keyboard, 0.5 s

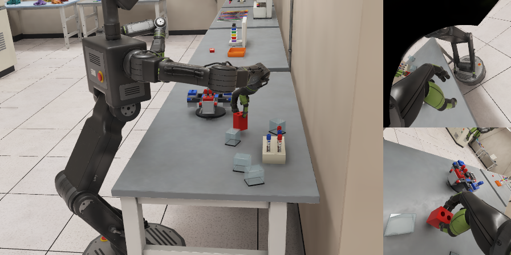R 174 659 1730, -1 100 0, -54 0 84, 33, tips 15 21 124, 24 69 126, 7 69 125, -10 41 61, -21 40 55. L -216 562 2237, 0 100 0, 16 0 99, 55, tips 15 -12 124, 24 -81 125, 6 -82 126, -10 -40 66, -22 -39 59. Base. Camera 1606, -2 38 92, 100 5 0

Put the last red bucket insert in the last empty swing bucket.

R> a14 r104 w60 k1 e11 j2 x15 thumb 0 1 0 ring 0 1 -4 little -1 1 -2
